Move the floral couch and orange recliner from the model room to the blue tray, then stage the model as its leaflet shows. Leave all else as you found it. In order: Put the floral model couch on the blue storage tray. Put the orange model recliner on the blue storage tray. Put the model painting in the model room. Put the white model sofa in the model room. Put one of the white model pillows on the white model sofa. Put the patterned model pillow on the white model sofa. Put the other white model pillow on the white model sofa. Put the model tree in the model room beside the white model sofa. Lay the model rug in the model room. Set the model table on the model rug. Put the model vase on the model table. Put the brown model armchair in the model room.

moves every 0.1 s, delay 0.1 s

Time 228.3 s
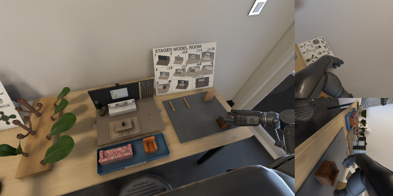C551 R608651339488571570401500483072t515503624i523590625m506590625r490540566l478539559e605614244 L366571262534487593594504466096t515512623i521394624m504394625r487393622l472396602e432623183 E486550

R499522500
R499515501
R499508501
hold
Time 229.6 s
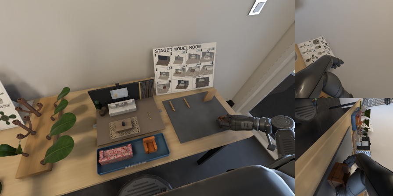C551 R608659339488571570401500484055t515511624i524582626m506582625r490540566l478539559e604615245 L366571262534487593594504466096t515512623i521394624m504394625r487393622l472396602e432623183 E486550

Ri499493499m500493498r500500497l501501497
Rt501517498i499490499m500490498r500500497
R499499501r500500497l501500498
Rt501517498r500500497l500500498
Rm500491499r500500497l500500498
hold
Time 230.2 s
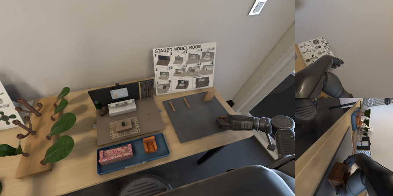C551 R608659339488571570401500484053t515513624i523581625m506581625r490540560l479540555e604615245 L366571262534487593594504466096t515512623i521394624m504394625r487393622l472396602e432623183 E486550

Rr500501497l500501498
Re506495496
Re517485492
R500499501r499501499l500501498e527474490
Re530468492
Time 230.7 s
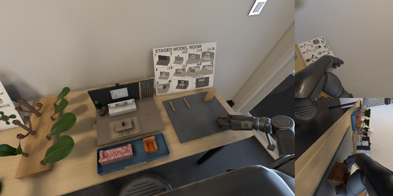C551 R608659339488571570401500484053t515513624i523581625m506581625r490541557l479541552e609610244 L366571262534487593594504466096t515512623i521394624m504394625r487393622l472396602e432623183 E486550

Re530465495
Rr500501499e528465498
Re526465501
Re524465505
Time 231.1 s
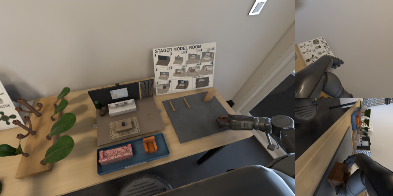C551 R608659339488571570401500484053t515513624i523581625m506581625r490542557l478542551e617601243 L366571262534487593594504466096t515512623i521394624m504394625r487393622l472396602e432623183 E486550

Re521465507
R499491500
R498481500500501500500
R486477502500505500500
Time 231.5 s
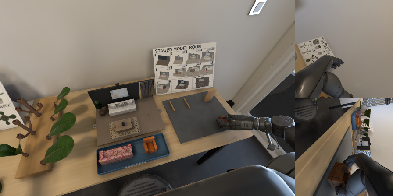C551 R608658339488571570401500484053t515513624i523581625m506581625r490542556l478542551e626587245 L366571262534487593594504466096t515512623i521394624m504394625r487393622l472396602e432623183 E486550

R468482504500512499500
R453489505500517499500
R446494506501520500500e507482495
R447497506501519500500
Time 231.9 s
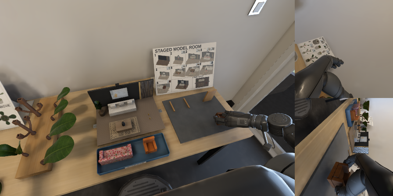C551 R599652340498571570400501496053t515513624i523581625m506581625r490542556l478542551e627584240 L366571262534487593594504466096t515512623i521394624m504394625r487393622l472396602e432623183 E486550

R450498507501518501500
R453498506501516501500e513448566
R462498504500513501500e505454569
R474499503500510500500e499473548
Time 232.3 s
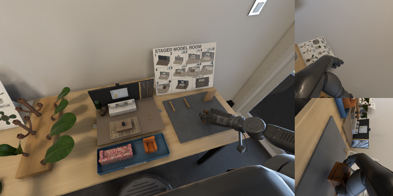C551 R581652342514570570402500520053t515513624i523581625m506581625r490542556l478542551e632570254 L366571262534487593594504466096t515512623i521394624m504394625r487393622l472396602e432623183 E486550

R481499503500508500500
R481499503501508500500
R479499502500508500500
R471499504500511500500
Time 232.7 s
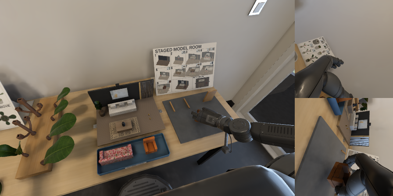C551 R572652343524570567406500533053t515513624i523581625m506581625r490542556l478542551e631568267 L366572262534487593594504466096t515512623i521394624m504394625r487393622l472396602e432623183 E486550

R458500507500515500500
R451500507500517500500e477557513
R455499506499516500500e474544526
R461498505500514500500e475526538
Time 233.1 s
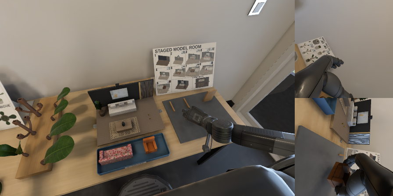C551 R558652344536571561414500551053t515513624i523581625m506581625r490542556l478542551e623586271 L366572262534487593594504466096t515512623i521394624m504394625r487393622l472396602e432623183 E486550

R468498504500511500500e477513540
R478499503500507500500e483501536
R486499503500505500500e487498527
R482499503e487518504
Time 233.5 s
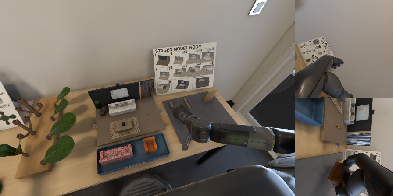C551 R548651345543570556421500561053t515513624i523581625m506581625r490542556l478542551e617589282 L366571262534487593594504466096t515512623i521394624m504394625r487393622l472396602e432623182 E486550

R483498502501502501500t500518497i500491499r500501500e483541476
R492500501500504500500e484549459
R499501501500506499500e485537468
R497500503499506499500
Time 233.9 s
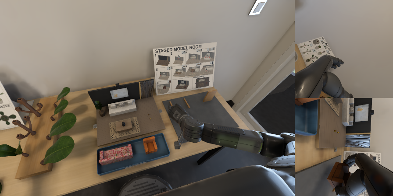C551 R543651345545571555423499564053t515513624i524581625m506581625r490543556l478542551e612600277 L366571262534487593594504466096t515512623i521394624m504394625r487393622l472396602e432623182 E486550

R491499504500504500500
R489500504500504500500
R486500502500505500500
R474499504500510500500
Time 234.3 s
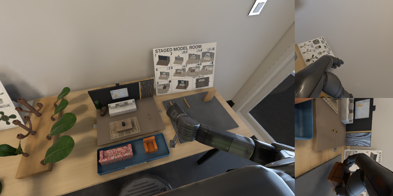C551 R540651346549571551428500570053t515513624i524581625m506581625r490543556l478542551e605609275 L366572262534487593594504466096t515512623i521394624m504394625r487393622l472396602e432623182 E486550

R459499506500516500500
R447499508500520500500
R444499508500521499500
R445499508500520499500
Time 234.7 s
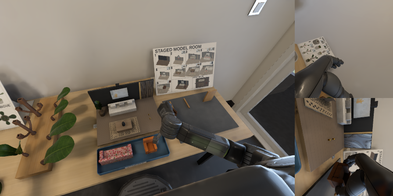C551 R526651348558571540444500583053t515513624i524581625m506581625r490543556l478542551e579622280 L366572262534487593594504466096t515512623i521394624m504394625r487393622l472396602e432623183 E486550

R448498508500519500500
R455499507501517500500
R462501506501515500500
R474507504500511500500
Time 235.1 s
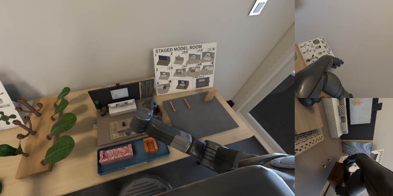C551 R508651349567570525466500594053t515513624i524581625m506581625r490543556l478542551e553625285 L367572262534487593594503466096t515512623i521394624m504394625r487393622l472396602e433623182 E486550

R486512503
R495511502500502501500t502518498
hold
hold
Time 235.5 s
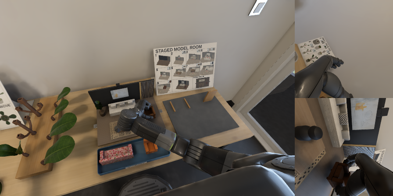C551 R502654350569570519473500596053t515513624i524581625m506581625r490543556l478542551e547625285 L367572262534487593594503466096t515512623i521394624m504394625r487393622l472396602e433623182 E486550

hold
hold
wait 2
R502500501
hold
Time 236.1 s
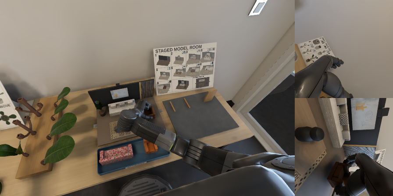C551 R502655350568570520473499596053t516513624i524581625m506581625r490543556l478542551e547625284 L367572262534487593594503466096t515512623i521394624m504394625r487393622l472396602e433623182 E486550

R502500501
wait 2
R501500501
R502500500500499499500
R502501500500499498500
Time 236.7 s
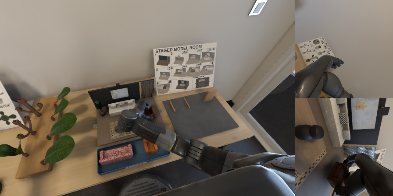C551 R503655350568570520473499596053t516513624i524581625m506581625r490543556l478542551e548625284 L367572262534487593594503466096t515512623i521394624m504394625r487393622l472396602e433623182 E486550

R501503500
R501505500
R500505501
R501506501
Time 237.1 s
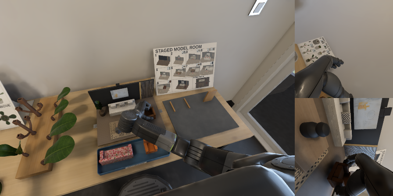C551 R503656349569569520472500596053t516513624i524581625m506581625r490543556l478542551e548625284 L367572262534487593594503466096t515512623i521394624m504394625r487393622l472396602e433623182 E486550

R501506501
R501506501
R501505501
R500504501
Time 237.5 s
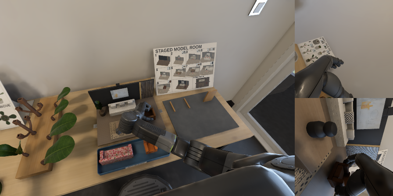C551 R503658350569569520472500596053t516513624i524581625m506581625r490543556l478542551e548625284 L367572262534487593594503466096t515512623i521394624m504394625r487393622l472396602e433623182 E486550

R501503501
R501500501
hold
hold
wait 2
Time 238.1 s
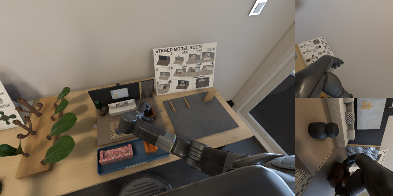C551 R503658350569569520472500596054t516512624i524581625m506581625r490543556l478542551e548626284 L367572262534487593594503466096t515512623i521394624m504394625r487393622l472396602e433623182 E486550

hold
Ri499492499
Rt501508499i500496500m500496499
Rt500499500i500501500m500500501
Rm500501500
Rt500499500i500502500m500502500
Rt500498500i500502500m500502499
R501500501t500497500i500503500m500503500
Rt500491500i500508500m500508500r500500503l500499501
Rt500487500i500513500m500513500r500498506l500498505
Rt500484500i500516500m500516500r500499504l500499504
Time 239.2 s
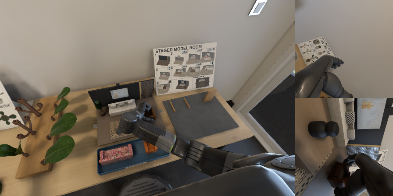C551 R503658350569569520472500596068t515505624i524589625m507588625r490543558l478541551e548626284 L367572262534487593594503466096t515512623i521394624m504394625r487393622l472396602e433623182 E486550

Rt500485499i499511500m500515500r500498506l501499506
Ri499507499r500498504
Ri500504499l501499504
Rm500502500r500500502l500500502
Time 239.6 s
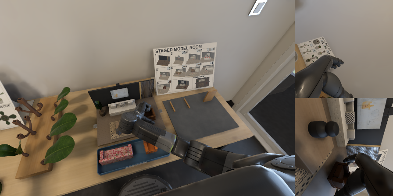C551 R503658350569569520472500596096t515489623i523603625m507605626r490540564l479539557e548626284 L367572262534487593594503466096t515512623i521394624m504394625r487393622l472396602e433623182 E486550

hold
hold
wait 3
R501493501
R501481501
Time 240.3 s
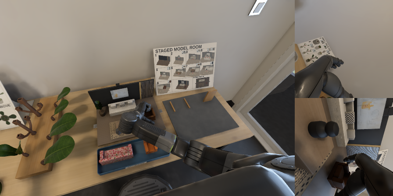C551 R503658350569569520472500596096t515488623i524606624m507606626r490540566l479539559e548626284 L367572262534487593594503466096t515512623i521394624m504394625r487393622l472396602e433623182 E486550

R508470503
R520465507
R536468511
R548474514
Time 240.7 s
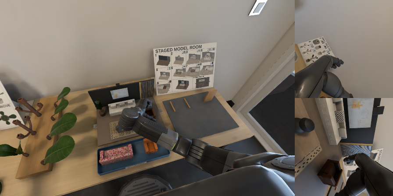C551 R506649350569569521472500596096t515488623i524606624m507606626r490540566l479539559e550625285 L367572262534487593594503466096t515512623i521394624m504394625r487393622l472396602e433623182 E486550

R554481515
R554484516
R547486514e538491503
R541487513
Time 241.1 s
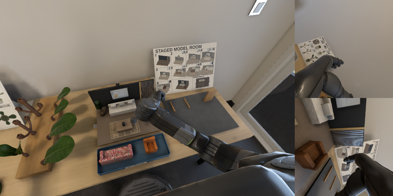C551 R526640356569569520472500596096t515488623i524606624m507606626r490540566l479539559e568622287 L367572262534487593594504466096t515512623i521394624m504394625r487393622l472396602e433623182 E486550

R534489510
R527492509
R517495506
R509498503
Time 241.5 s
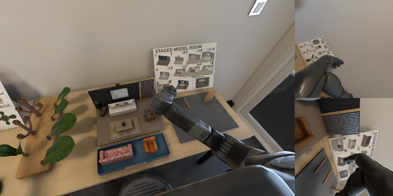C551 R537636359569569521472500596096t515488623i524606624m507606626r490540566l479539559e575620287 L366572262534487593594504466096t515512623i521394624m504394625r487393622l472396602e433623182 E486550

hold
hold
hold
hold
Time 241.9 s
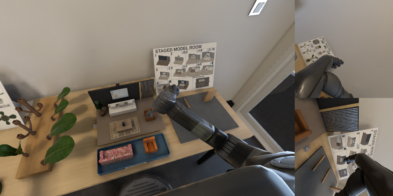C551 R539636360569569520472500596096t515488623i524606624m507606626r490540566l479539559e577620287 L366572262534487593594504466096t515512623i521394624m504394625r487393622l472396602e433623182 E486550

hold
hold
hold
hold
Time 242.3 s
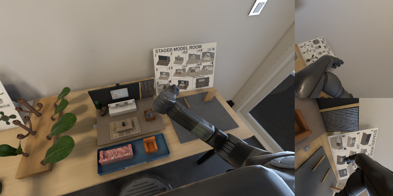C551 R539636360569569520472500596096t515488623i524606624m507606626r490540566l479539559e577620287 L366572262534487593594504466096t515512623i521394624m504394625r487393622l472396602e433623182 E486550

hold
hold
hold
hold
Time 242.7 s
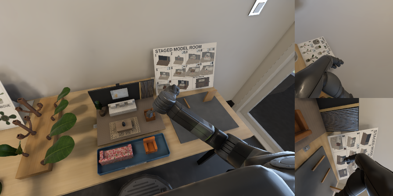C551 R539636360569569520472500596096t515488623i524606624m507606626r490540566l479539559e577620287 L366572262534487593594504466096t515512623i521394624m504394625r487393622l472396602e433623182 E486550

done
